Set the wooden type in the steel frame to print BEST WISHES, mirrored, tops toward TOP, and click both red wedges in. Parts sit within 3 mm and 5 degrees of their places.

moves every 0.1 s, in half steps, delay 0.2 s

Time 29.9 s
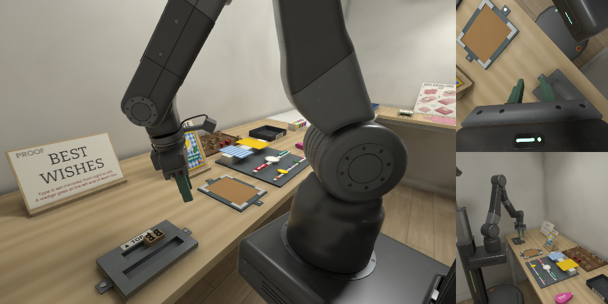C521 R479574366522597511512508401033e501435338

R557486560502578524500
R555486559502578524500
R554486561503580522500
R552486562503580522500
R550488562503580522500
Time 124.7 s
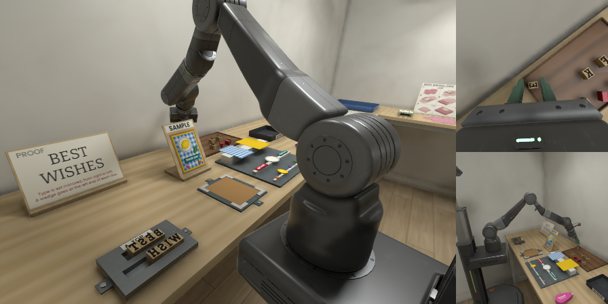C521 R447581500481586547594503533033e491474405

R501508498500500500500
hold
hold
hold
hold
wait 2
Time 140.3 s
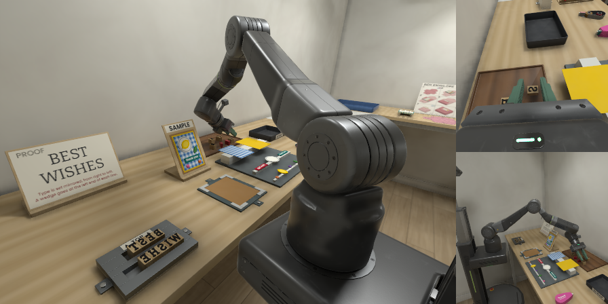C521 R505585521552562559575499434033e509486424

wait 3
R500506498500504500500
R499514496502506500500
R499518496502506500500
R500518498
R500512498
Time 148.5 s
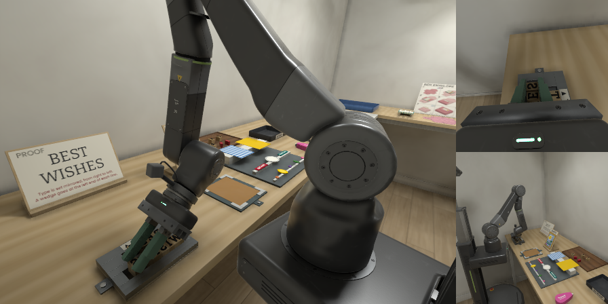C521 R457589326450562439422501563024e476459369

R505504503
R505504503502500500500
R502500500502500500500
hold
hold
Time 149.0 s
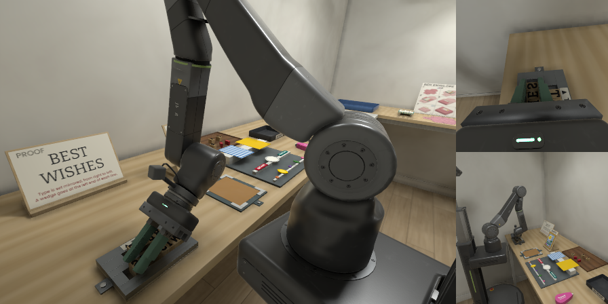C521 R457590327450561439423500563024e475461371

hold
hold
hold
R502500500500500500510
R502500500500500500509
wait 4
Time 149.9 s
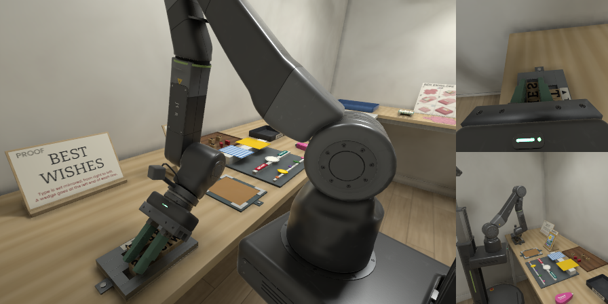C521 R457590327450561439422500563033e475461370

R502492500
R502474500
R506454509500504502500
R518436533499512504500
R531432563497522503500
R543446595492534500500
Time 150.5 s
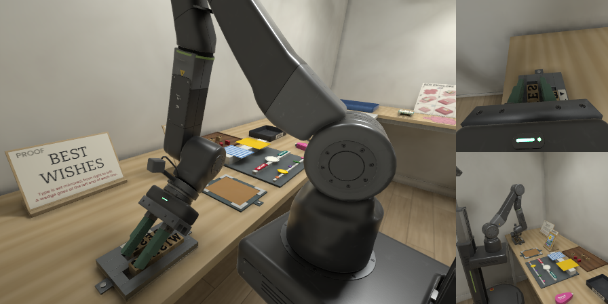C521 R457585327449561439423500564033e480455368

R547462614489542498500
R548470624489544498500
R546474627490542500500
R546476627492538502500
R546478627494534501500
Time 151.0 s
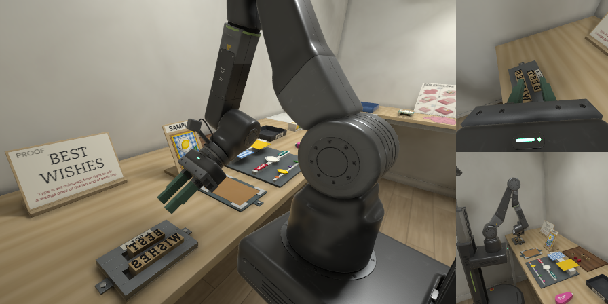C521 R468572353432557454447505585033e506444379

R544480627497528503500
R541484630500522502500
R537486631502516500500
R533488632502510500500
R527494633504506499500
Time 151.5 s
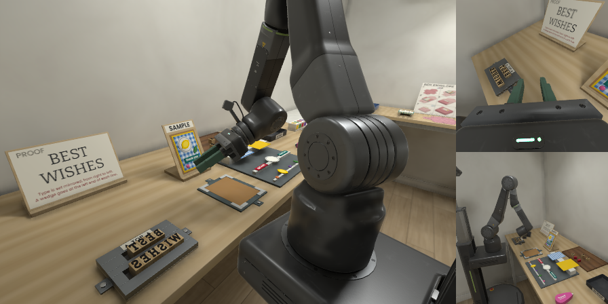C521 R480566388420554473473509596033e528441388

R523498632505502497500
R521502631505500495500
R517504632504498493500
R511508633504496491500
R506512632506496490500
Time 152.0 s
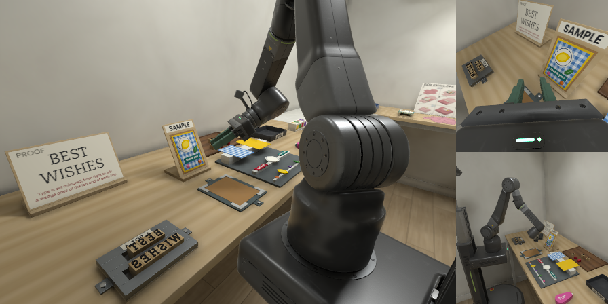C521 R488564423420556478478507597033e534446396

R505516632508496490500
R505518632507496488500
R503518633507496488500
R500520631509496488500
R498524632511498487500
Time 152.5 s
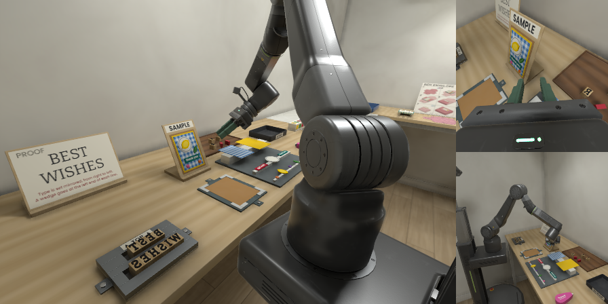C521 R490568460427565478474505597033e533458411

R497528626511500487500
R494536612510502489500
R492544588508502492500
R493550551504500493500
R495546522501500496500
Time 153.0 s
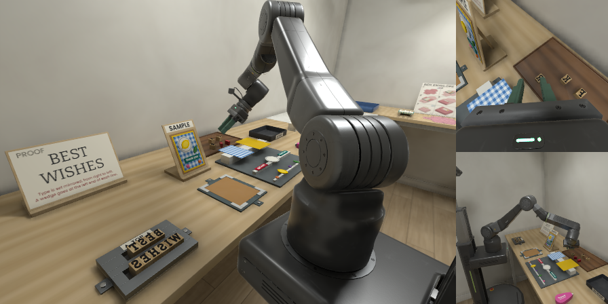C521 R491575494435574482473500596033e530479426

R495534505500500498500
R496520499
hold
R499502496
hold
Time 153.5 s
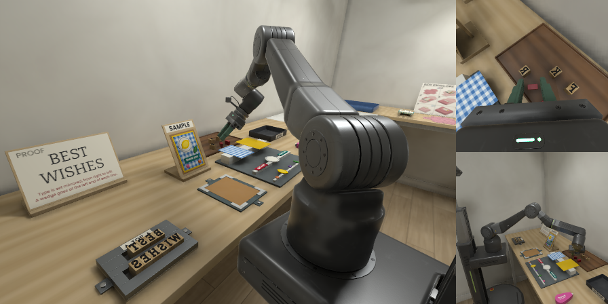C521 R490585502438577483473500596033e528490432

hold
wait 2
R497498497
hold
R497496497
hold
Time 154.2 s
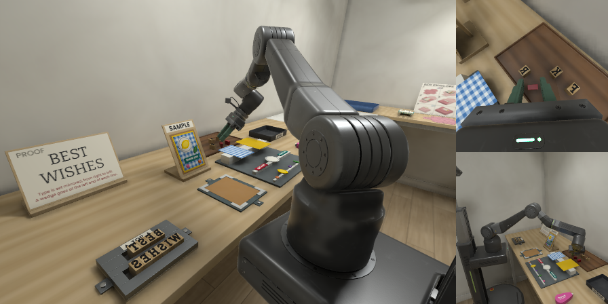C521 R490586501438577483473500596033e528490432

hold
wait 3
R500506498
R500514498
R500518498
R501516498
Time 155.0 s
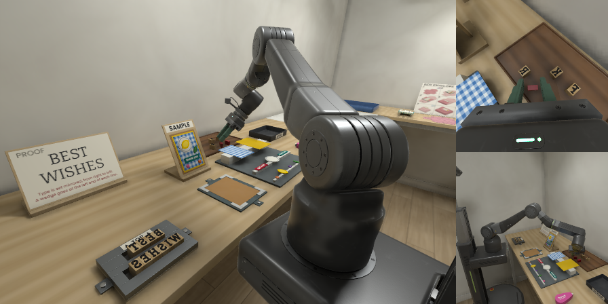C521 R490586501438577483473500596033e528490432

R501512496
R499506496
R500502498
hold
hold
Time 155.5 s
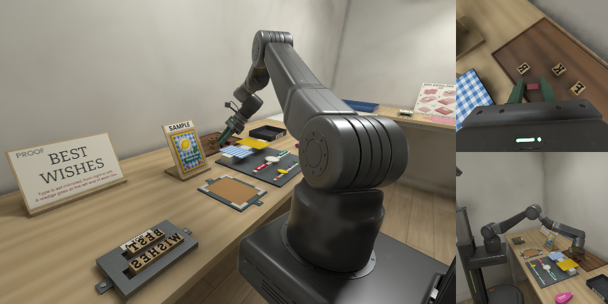C521 R490590501438577483473500596033e528493433

hold
R500498498500502500467
hold
hold
hold
hold
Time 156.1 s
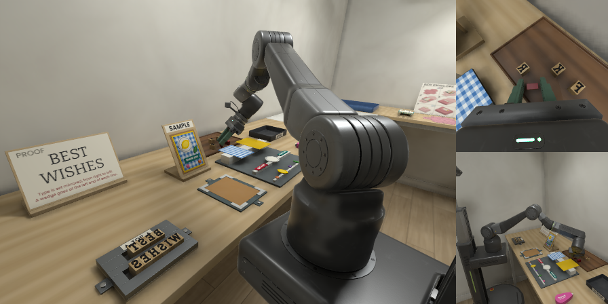C521 R490590502438577483474500597033e528493433

hold
R499488496
R499470496
R501448494502500501500
R503430485505500503500
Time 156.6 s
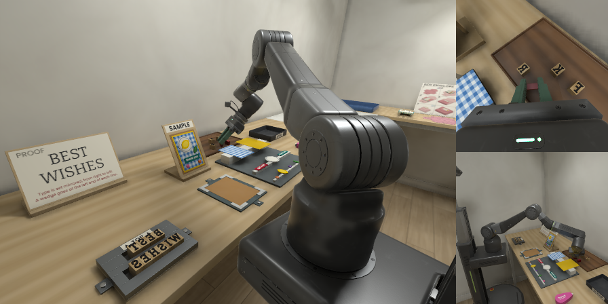C521 R490589501438577483474500597023e528492433

R510428456501504504500
R520436417495506505500
R523450388489508505500
R522464374487508505500
R516474369489508505500
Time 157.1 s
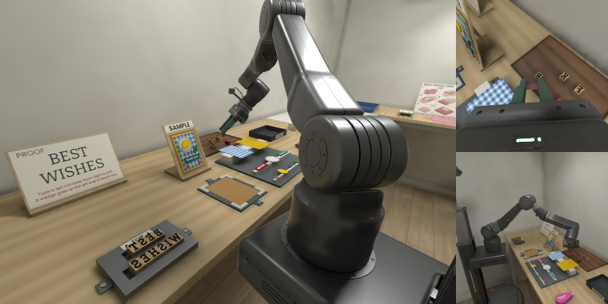C521 R493572489435574485478500597023e531475424

R514478367489508505500
R514478367490508502500
R514480369492508502500
R510482368493508504500
R504484368493508504500
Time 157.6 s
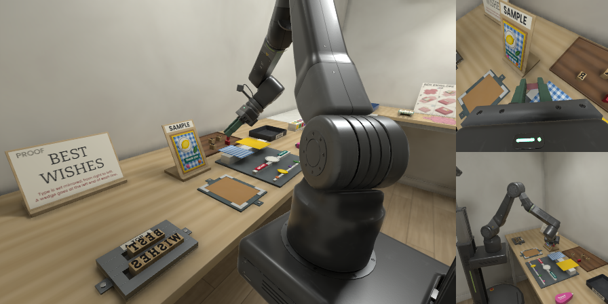C521 R497566455431570484486508599023e536453406

R497488367494506501500
R491492366496504499500
R481494367498500499500
R473498369500496498500
R463502371500490498500
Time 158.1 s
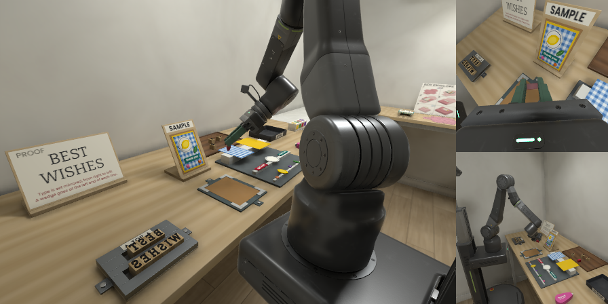C521 R497563419429569486492513599023e537439387

R454506373500482498500
R446508377501476498500
R439512381503470497500
R432516385506464499500
R428518387508458500500
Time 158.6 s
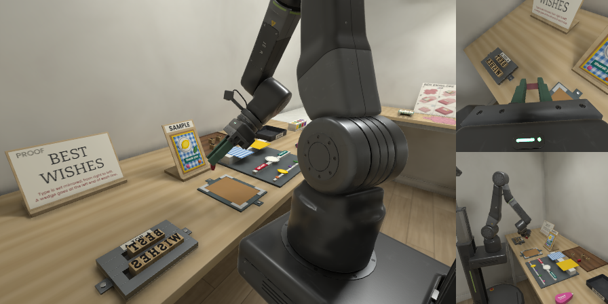C521 R485564385433571477479512597023e531433371

R427520390510456500500
R425520392511456502500
R423522393509456504500
R424524395509458504500
R426530402509462504500
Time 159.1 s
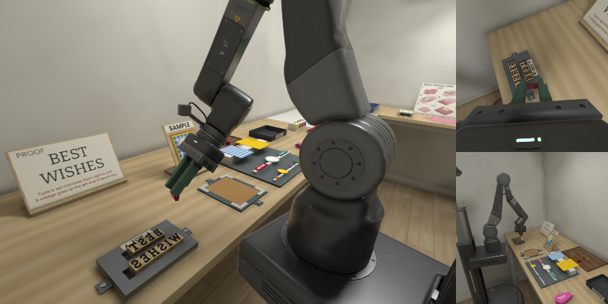C521 R466569355446574460444504583023e514434362

R431538418507468503500
R447546443504478499500
R470550470501490498500
R488544491500496498500
R498530499
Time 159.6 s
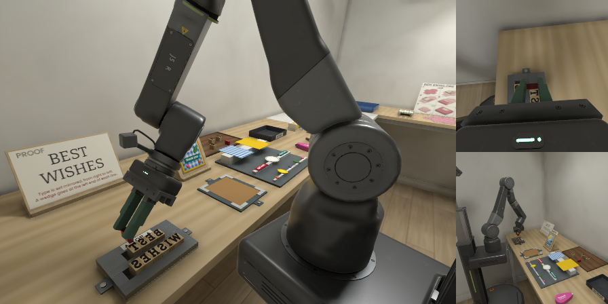C521 R450580334458576451423499564023e493441353

R500516500
hold
hold
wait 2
R502498501
R503498503
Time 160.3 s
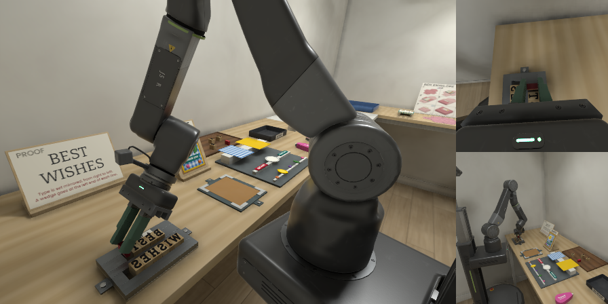C521 R449586333459577450422500563023e484447355

hold
hold
R502500500
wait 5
R504500501
R505504503
R505508503
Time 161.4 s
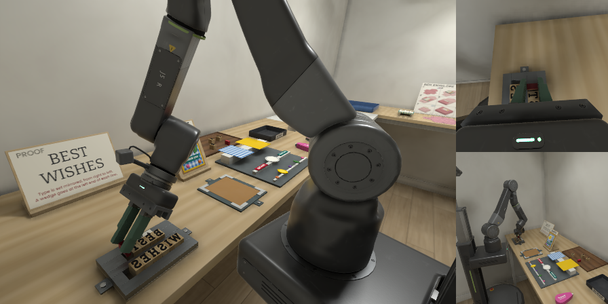C521 R449586334459577450422500563023e484447356

R504510501500500498500
R502510501
R502510501
R502508501
R502508500
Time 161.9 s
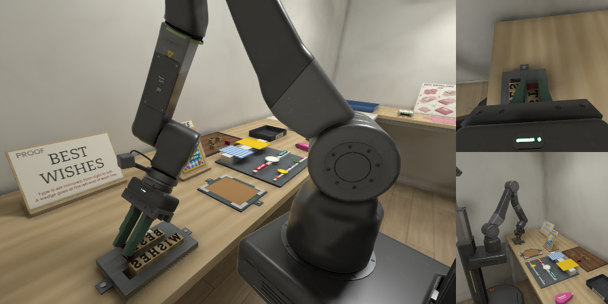C521 R450588334460577450422501563023e482449357

R502508500
hold
hold
hold
R502498500500500502510
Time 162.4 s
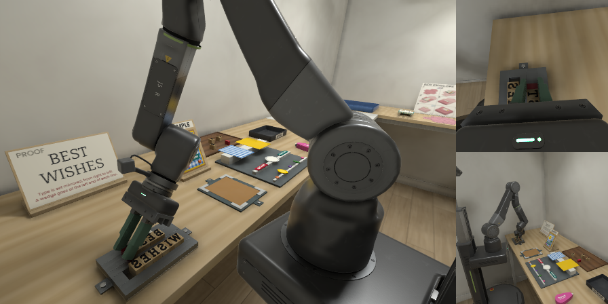C521 R450590334460577450422501563023e480451358

hold
hold
hold
hold
hold
R502496500
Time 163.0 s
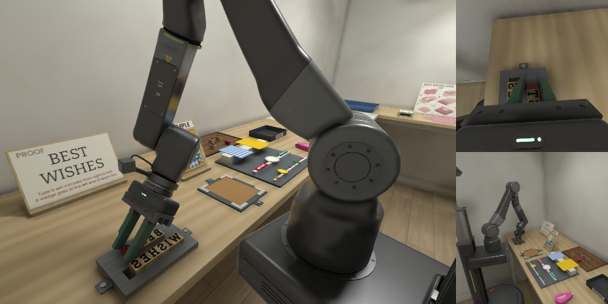C521 R450590334459577450422500563033e480451358

R502490500
R502484500
R502486500
R502490500
hold
hold
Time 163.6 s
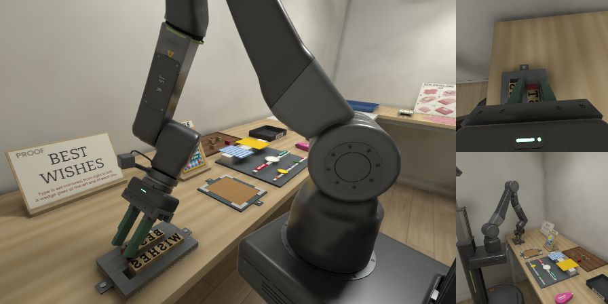C521 R450588334459577450422500563033e483449357

hold
R502500501500500500467
hold
R502498500
hold
hold
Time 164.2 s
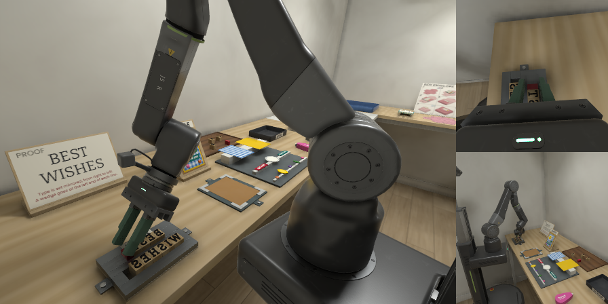C521 R450587334459577450422500563019e483448357

hold
R502502500
R502508500
R502514501
R502516501
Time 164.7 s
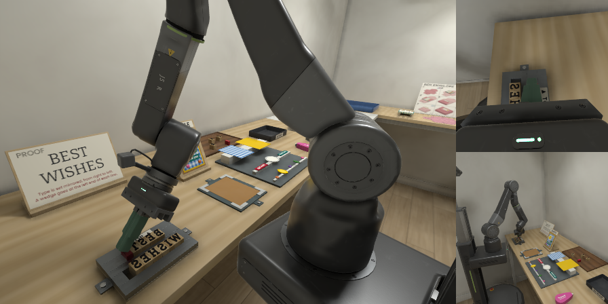C521 R450588334460577450422500563000e483448357

R502518500
R502522500
R502524500
hold
R502520500
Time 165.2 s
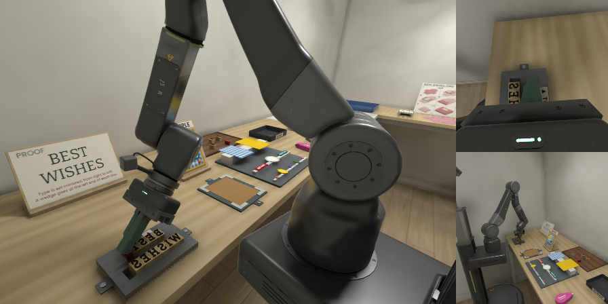C521 R450589334458575449422499563000e481451359

R502510500
R502498500
R502486500
R502480500
R502486500
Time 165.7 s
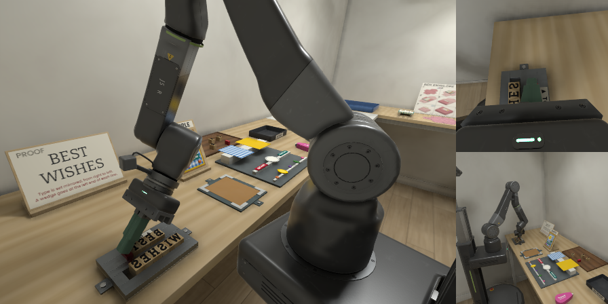C521 R450588334459576450422500563000e482450358

hold
hold
R506478515502510501533
R512452532505520505500
R522424557508534508500
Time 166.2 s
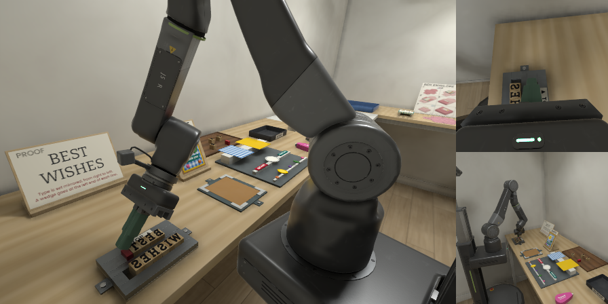C521 R450586334459577451423500564000e484448356

R525406578511548510500
R531400597509560512500
R534404609508568515500
R534412619506572517500
R536416625504576518500
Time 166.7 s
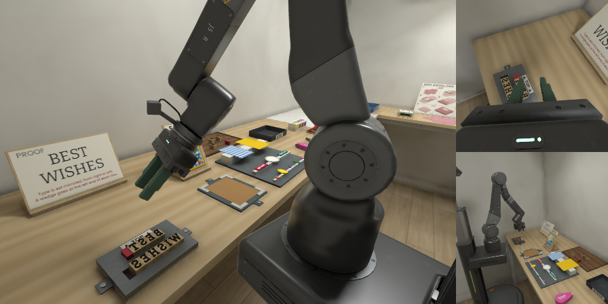C521 R456564354437575479456489589033e514432351

R539424631502578518500
R540430636502576518500
R539438641511568514500
R539444641521560503500
R537456629525550494500
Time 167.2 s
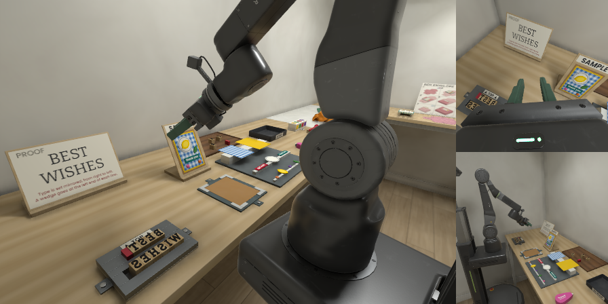C521 R466543389428563529525484596033e542426338

R531466616526542488500
R530476612523542486500
R533480624518550488500
R536484635511558493500
R539496641503564505500
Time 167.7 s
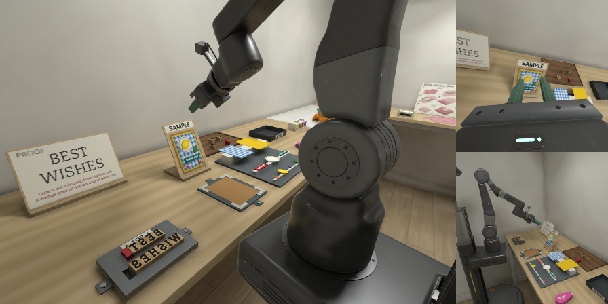C521 R475533422454556569561463570033e543426338

R539506639497566515500
R538514637496566519500
R540522634495564522500
R537528631495560524500
R537534629497558523500
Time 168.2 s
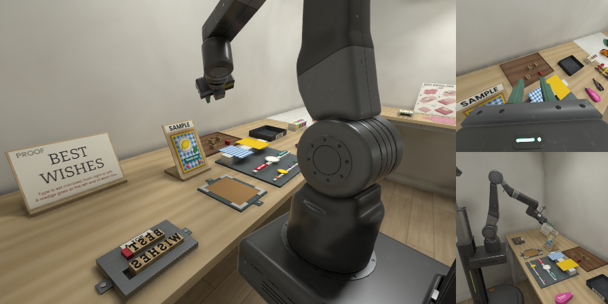C521 R486534459495555584593471524033e529429358

R536542627497556523500
R535550623497554523500
R533560615495552522500
R529576606495548522500
R525598587492544518500
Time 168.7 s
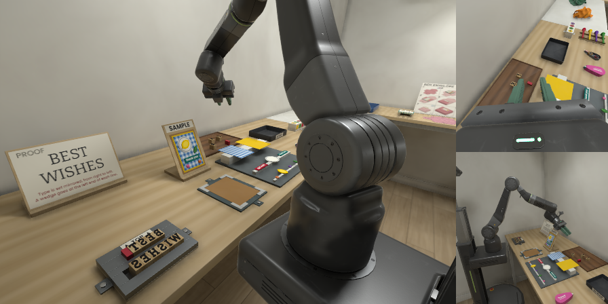C521 R496544493526560576596492474033e519443387

R519612565490540517500
R512616542487534513500
R507608523486528511500
R502588510487520507500
R500564500491514504500
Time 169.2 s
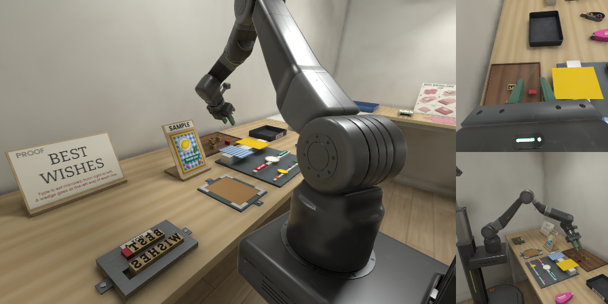C521 R501572512541572555580501440033e514467414

R499540496
R499520496500502502500
R500508498
hold
R500498498
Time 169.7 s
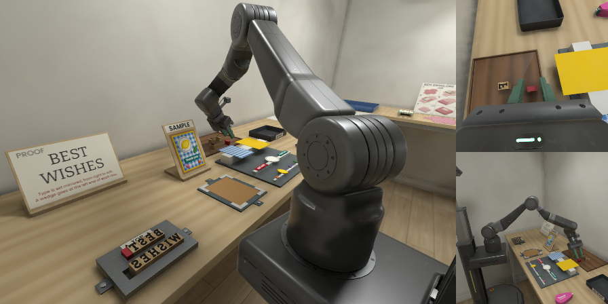C521 R501585513543577548574500433033e512479422

hold
hold
hold
R499496496
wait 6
R498506499
R497514497
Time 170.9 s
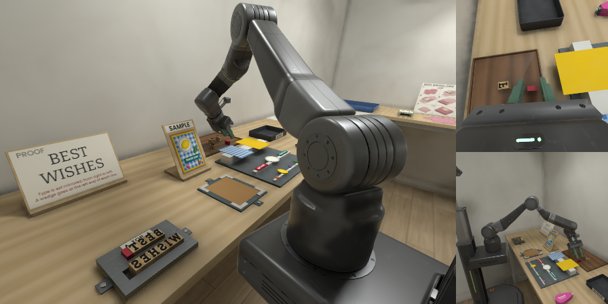C521 R501585513543576548574500433033e512479422

R497518497
R500518498500498500500
R500514498
R500508498
hold
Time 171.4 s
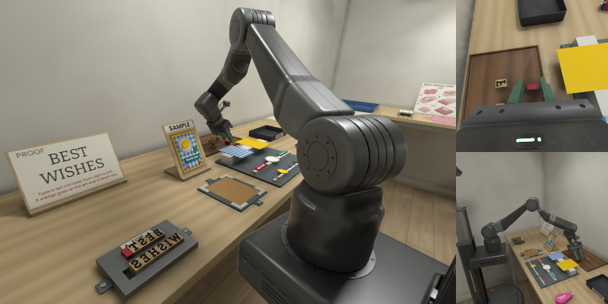C521 R501589513543577548575500433033e512482423

hold
hold
R501498498500500500467
hold
hold
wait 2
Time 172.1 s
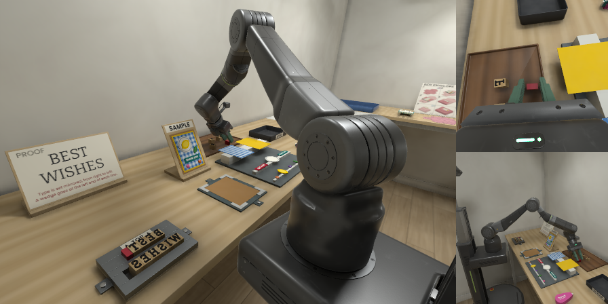C521 R501590513543577548575500433024e512483423

hold
R500486498
R500468498
R502446489501496498500
R507430476503490495500
R512426446502480489500
R519438407498470482500
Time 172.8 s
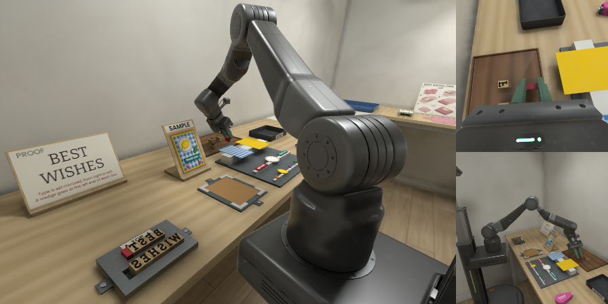C521 R501584512543576549575500434023e512478421

R523454380493462479500
R525466371491458478500
R520478368491454478500
R509486364489450478500
R497492363487444478500
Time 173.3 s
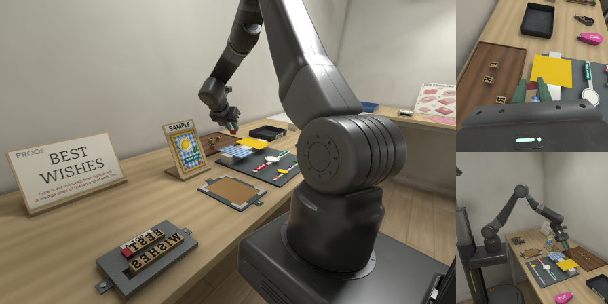C521 R506570488538571559590486460023e516455402

R480496365487440478500
R466500366487434480500
R456504366488428482500
R448508366488424482500
R440510368486420485500
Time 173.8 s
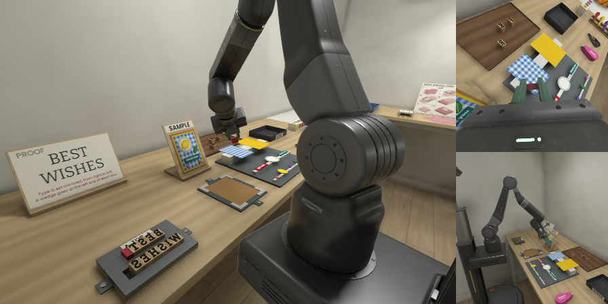C521 R503567452517572567593465514023e518440380

R434512368484424493500
R430514369479432507500
R437512388477448514500
R455510422479468515500
R465508449483482514500
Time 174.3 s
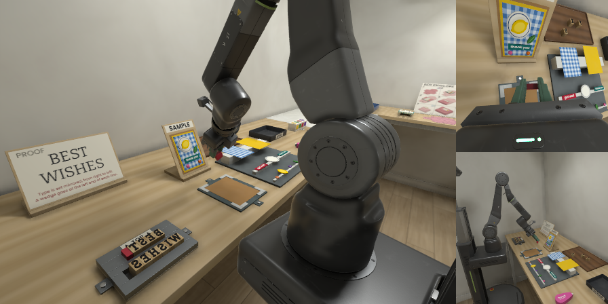C521 R487570416479580556559465573023e520433363

R471508457485486514500e491500496
R473506457484486512500e485500487
R473504455484486510500e492500494
R469504448484484510500
R456508420480468513500
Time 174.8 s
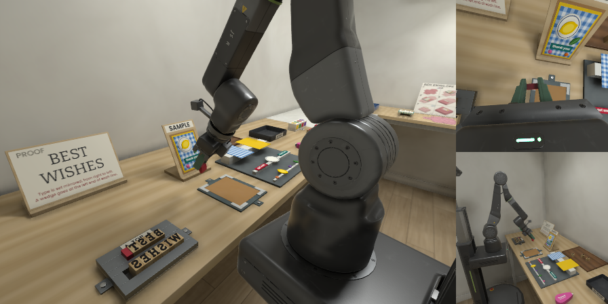C521 R478572399459584536545484588023e519432360

R441512391478450513500
R438512377485434508500
R441512372495424505500
R447512371501422506500
R453512369502422508500
